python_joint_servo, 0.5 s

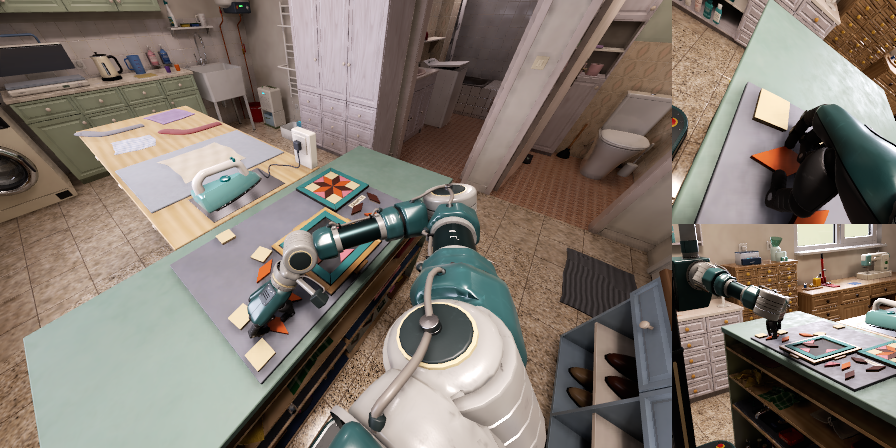R joints 51 71 -74 126 86 -47 -31, 364 -132 14, -1 0 -100, 21 98 0, 17, tips 17 24 107, 17 67 108, 6 44 66, -10 40 59, -21 40 53. Torso joints 729. Base. Head -48 44. Camera 107 -66 574, 48 -54 -70, -75 -66 0
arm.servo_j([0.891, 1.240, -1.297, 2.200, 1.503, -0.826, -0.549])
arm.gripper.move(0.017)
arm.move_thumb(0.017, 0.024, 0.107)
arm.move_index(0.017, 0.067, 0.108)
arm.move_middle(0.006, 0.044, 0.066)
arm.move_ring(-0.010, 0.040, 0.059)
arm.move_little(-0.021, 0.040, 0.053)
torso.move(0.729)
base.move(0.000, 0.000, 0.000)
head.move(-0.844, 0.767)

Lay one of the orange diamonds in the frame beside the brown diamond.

arm.servo_j([0.900, 1.438, -1.225, 2.194, 1.685, -0.811, -0.636])
arm.gripper.move(0.002)
arm.move_thumb(0.017, 0.028, 0.105)
arm.move_index(0.018, 0.060, 0.105)
arm.move_middle(0.006, 0.045, 0.063)
arm.move_ring(-0.010, 0.042, 0.056)
arm.move_little(-0.022, 0.042, 0.051)
